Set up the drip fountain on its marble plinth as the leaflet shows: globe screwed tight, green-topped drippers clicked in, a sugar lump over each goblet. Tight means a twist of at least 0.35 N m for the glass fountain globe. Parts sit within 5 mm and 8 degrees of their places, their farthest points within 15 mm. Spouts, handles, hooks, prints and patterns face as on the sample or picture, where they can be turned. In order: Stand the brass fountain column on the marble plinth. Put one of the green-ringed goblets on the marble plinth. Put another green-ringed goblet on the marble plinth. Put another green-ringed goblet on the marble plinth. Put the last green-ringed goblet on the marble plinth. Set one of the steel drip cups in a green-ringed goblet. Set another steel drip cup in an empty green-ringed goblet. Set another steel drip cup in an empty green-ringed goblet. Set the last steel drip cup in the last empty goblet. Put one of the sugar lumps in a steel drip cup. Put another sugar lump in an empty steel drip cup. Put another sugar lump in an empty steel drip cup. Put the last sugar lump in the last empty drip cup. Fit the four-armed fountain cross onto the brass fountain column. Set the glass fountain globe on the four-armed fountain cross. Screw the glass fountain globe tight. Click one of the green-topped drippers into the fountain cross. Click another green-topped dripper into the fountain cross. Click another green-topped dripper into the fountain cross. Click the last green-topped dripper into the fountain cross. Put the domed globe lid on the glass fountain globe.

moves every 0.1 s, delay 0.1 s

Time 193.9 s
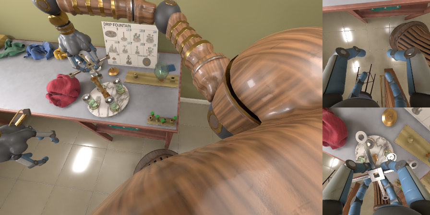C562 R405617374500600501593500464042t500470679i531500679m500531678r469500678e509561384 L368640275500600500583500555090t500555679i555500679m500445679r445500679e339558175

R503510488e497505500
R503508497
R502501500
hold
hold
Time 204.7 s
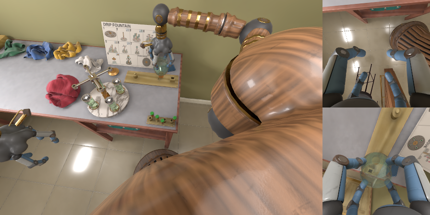C562 R500640413500600500546500589083t500448678i551500679m500551679r448501678e598571376 L367639275500600500583500555090t500555679i555500679m500445679r445500679e338558175

R478457489500485500500
R471461486500484500500
R467464483500484500500
R465468482500483500500
R464471482500483500500
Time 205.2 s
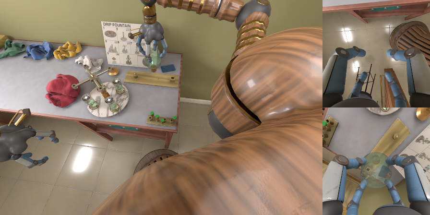C562 R484619406500600501517499599083t500448678i551500679m500551679r448501678e586559382 L367639275500600500583500555090t500555679i555500679m500445679r445500679e338558175

R464473482500483500500
R465476482500483500500
R465477482500483500500
R465478482499483500500
R464479482499482500500
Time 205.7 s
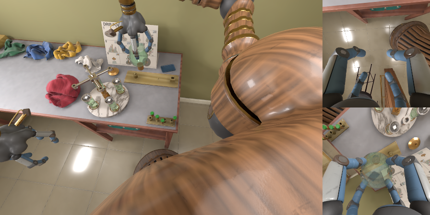C562 R464606396501600500484500599083t500448678i551500679m500551679r448501678e567551387 L367639275500600500583500555090t500555679i555500679m500445679r445500679e338558175

R464479482500482501500e464477503
R464480481500483501500e464475501
R465480481500483501500
R464480481500483501500i477501492m499477492r524498492
R463481482500483500500
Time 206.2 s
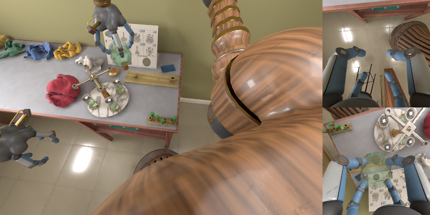C562 R443596386500600500452500588083t500448678i551500679m500551679r448501678e547542388 L368640275500600500583500555090t500555679i555500679m500445679r445500679e339558175

R462482481500483500500
R460482480501483501500
R459482479501483501500
R459484479500483501500
R459487479500484501500
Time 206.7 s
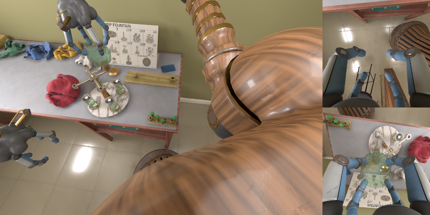C562 R420588376500600500426500567083t500448678i551500678m500551678r448500678e523537385 L368640275500600500583500555090t500555679i555500679m500445679r445500679e339558175

R463494481500487501500
R470500484500489501500
R482506490501492501500
R493509496501495501500
R500506499
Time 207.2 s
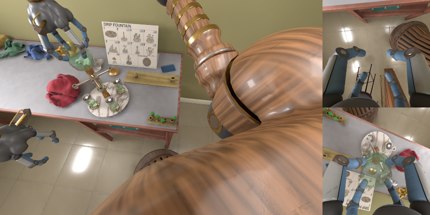C562 R406589369500600500414500551083t500448678i551500678m500551678r448500678e508538381 L368640275500600500583500555090t500555679i555500679m500445679r445500679e339558175

R502501499
hold
hold
hold
hold
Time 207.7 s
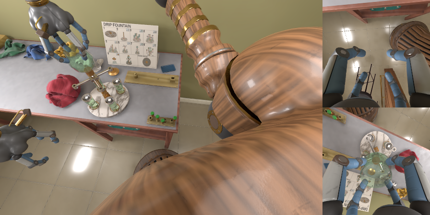C562 R405590369500600500414500551083t500448678i551500678m500551678r448500678e508539381 L368640275500600500583500555090t500555679i555500679m500445679r445500679e339558175

hold
hold
hold
Ri477499492
R503498500
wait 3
R502499499
R502502499
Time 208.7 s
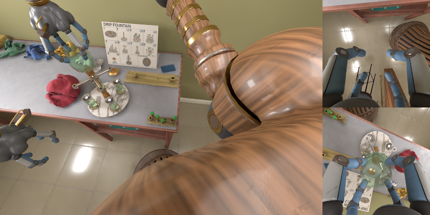C562 R406590369500600500414499551083t500448679i551500678m500551678r448500678e508539381 L368640275500600500583500555090t500555679i555500679m500445679r445500679e339558175

R502504500
R502504500
R502503500
R502503499
R502503499500500499500
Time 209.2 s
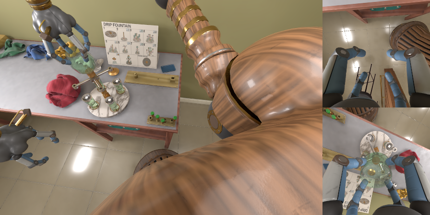C562 R406593369500600500414500551083t500448679i551500678m500551678r448500678e509541382 L368640275500600500583500555090t500555679i555500679m500445679r445500679e339558175

R502503499
R501504500500500500500
R502504500
R503498499
R502498500
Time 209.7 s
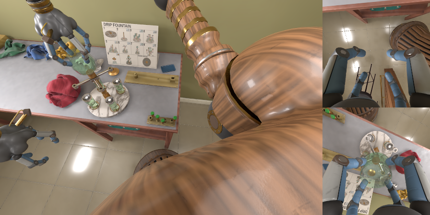C562 R406595369500600500414500551083t500448679i551500678m500551678r448500678e508541382 L368640275500600500583500555090t500555679i555500679m500445679r445500679e339558176

hold
hold
hold
hold
R502498500500520500500i476500492m499476492e500482496
R502498500500540500500
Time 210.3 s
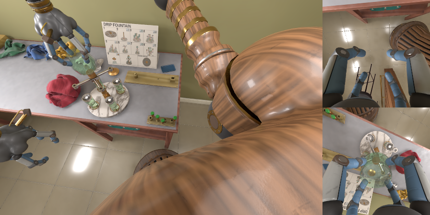C562 R406594369500600500416500555083t500448679i551500678m500551678r448500678e509538381 L368640275500600500583500555090t500555679i555500679m500445679r445500679e339558175

R502498499500547500500
R502498499500547500500
R502499500500546500500
R502499500500544500500
R503498500500543500500
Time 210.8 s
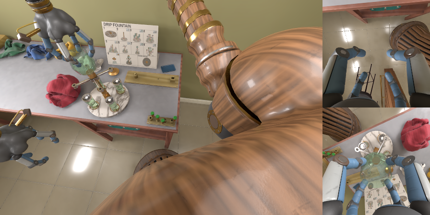C562 R406594369500600500489500599083t500448679i551500678m500551678r448500678e510532380 L368640275500600500583500555090t500555679i555500679m500445679r445500679e339558175

R502498499500545500500e499499499
R502499499500546500500
R502499500500546500500
R502499499500547500500
R502498499500547500500
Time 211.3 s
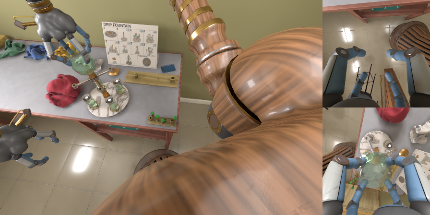C562 R406595369500600500569500572083t500448679i551500678m500551678r448500678e510528379 L368640275500600500583500555090t500555679i555500679m500445679r445500679e339558175

R502499499501547500500
R502499500500546500500
R502498500500546500500
R502499500500547500500
R502499499500548500500
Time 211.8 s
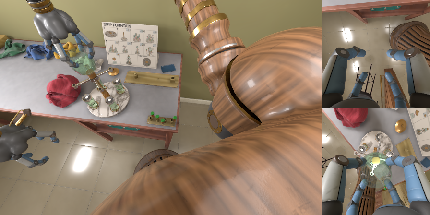C562 R406595369500600500600500490083t500448679i551500678m500551678r448500678e510522377 L368640275500600500583500555090t500555679i555500679m500445679r445500679e339558175

R502499499500549500500
R502499500500549500500
R502499500500549500500
R502499500500549499500
R501499499500549499500
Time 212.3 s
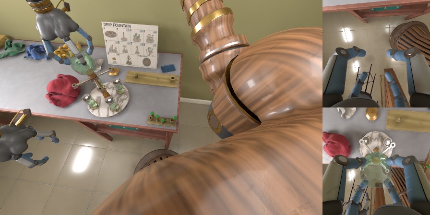C562 R406595369500600500550500414083t500448679i551500678m500551678r448500678e510514373 L368640275500600500583500555090t500555679i555500679m500445679r445500679e339558175

R502499499500549500500
R502499500500549500500e495484489
R502499500500549500500
R502499499500548500500
R502499500500548499500
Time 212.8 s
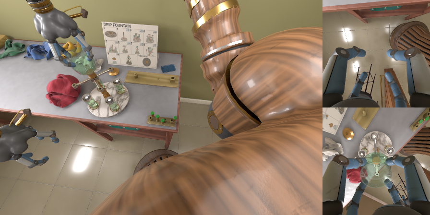C562 R406595369500600500459500409083t500448679i551500678m500551678r448500678e509504367 L368640275500600500583500555090t500555679i555500679m500445679r445500679e339558175

R502499500500546500500e493495494
R502499500500532500500
R502499500500513500500
hold
hold
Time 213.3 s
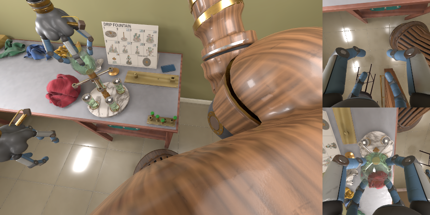C562 R406595369500600500416500445083t500448679i551500678m500551678r448500678e508501365 L368640275500600500583500555090t500555679i555500679m500445679r445500679e339558176

R502500499t500511497i484500495m500484495r517499495e497509505
Rt500503499i496500499m500496499r504500499e498512507
Rt500499500i501500500m500501500r499500500e498512507
Rt500499500i501500500m500501500r499500500
R502500500t500498500i502500500m500502500r498500500e498512507
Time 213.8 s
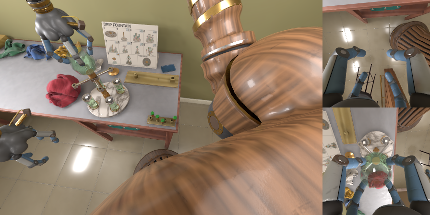C562 R406595369500600500417500445086t500447679i552500679m500552678r446500679e509504368 L368640275500600500583500555090t500555679i555500679m500445679r445500679e339558175

R502500500500497500500t500498500i502500500m500502500r498500500e499518510
R502500500500480500500t500493500i508500500m500508500r493500500e499522512
R502500500500463500500m500508500
R502499500500455500500t500496500
R502499499500453500500m500502500r498500500
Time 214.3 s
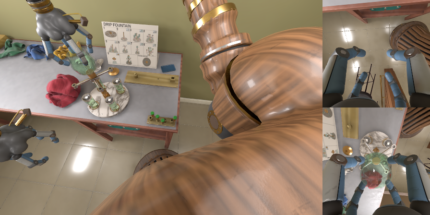C562 R406595369500600500443500418100t500440679i559500679m500560678r440500679e510513373 L368639275500600500583500555090t500555679i555500679m500445679r445500679e339558175

R502499499500452500500
R502499499500452500500
R501500500500453500500
R502500500500453500500
R502499499500452500500
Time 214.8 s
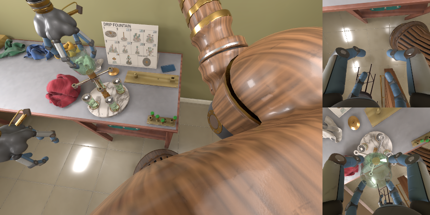C562 R406595369501600500531500405101t500440679i561500679m500561678r439500679e510521377 L368639275500600500583500555090t500555679i555500679m500445679r445500679e339558175

R502499500500452501500
R502499500500453501500
R502499500500453500500
R502500499500452500500
R501499499500452500500
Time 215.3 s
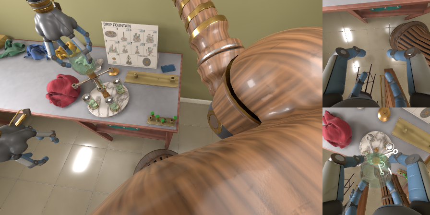C562 R406595369500600500595500468101t500440679i561500679m500561678r439500679e510528379 L368639275500600500583500555090t500555679i555500679m500445679r445500679e339558175

R502500499500453500500
R502499499500455501500
R502499500500456501500e498505501
R502499500500455500500
R502499499500454500500
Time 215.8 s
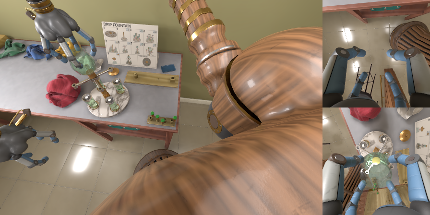C562 R406595369500600500585500553101t500440679i561500679m500561678r439500679e510532380 L368640275500600500583500555090t500555679i555500679m500445679r445500679e339558175

R501500499500453500500
R502500500500452500500
R502499500500452501500
R502499500500453501500
R502499499500453500500
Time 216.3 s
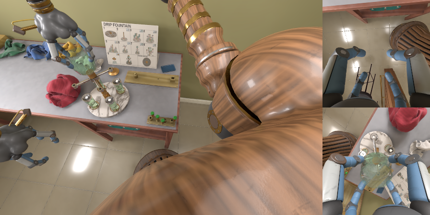C562 R406595369499600500509500600101t500440679i561500679m500561678r439500679e510537382 L368640275500600500583500555090t500555679i555500679m500445679r445500679e339558175

R501499499501452500500
R501499500501452500500
R502500500500453500500
R502500500500453500500
R502499500500453500500
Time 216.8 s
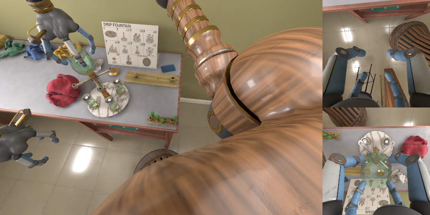C562 R406595369500600500426500568101t500440679i561500679m500561678r439500679e509541382 L368640275500600500583500555090t500555679i555500679m500445679r445500679e339558175

R502499499500460500500
R502499499500479500500
R502499499500494500500
hold
hold
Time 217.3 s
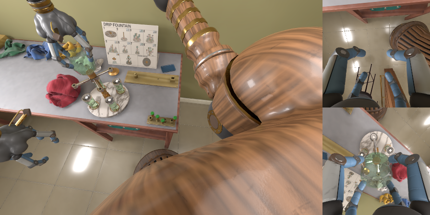C562 R406595369500600500404500527101t500440679i561500679m500561678r439500679e508542382 L368640275500600500583500555090t500555679i555500679m500445679r445500679e339558175

Rt500504500i496500500m500496500r504500500
R501499500t500505500i495500500r505500500
R501499500501501500500m500496500
R501499500501504500500t500505500i495500500m500496500r505500500e497496498
R502499499500521500500t500505500i495500500m500496500r505500500e500481496
R502499499500539500500m500496500
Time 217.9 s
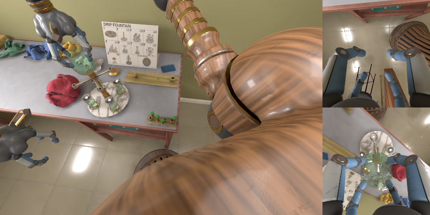C562 R405595369500600500406500534091t500446679i556500679m500556678r445500679e509538381 L368640275500600500583500555090t500555679i555500679m500445679r445500679e339558175

R502499500500547500500t500501500i499500500m500499500r501500500
R502500500500548501500t500506498i491500498m500491498r509500498
R502499500500548500500t500513496i481500495m500481495r519500495
R502499500500547500500t500518494i474500491m500474492r526500491
R502499500500546501500
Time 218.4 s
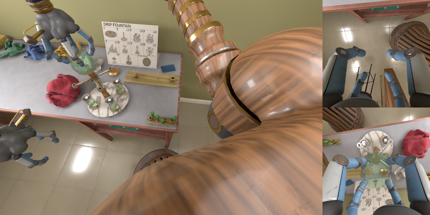C562 R406595369501600500468500595085t500448678i553499679m500553678r448500679e509532380 L368640275500600500583500555090t500555679i555500679m500445679r445500679e339558175

R502499500500545501500r524500492e498498499
R502499500500545500500i476501492
R502499499500546500500m499476492r523499492
R502499499500547500500
R502499500500548500500
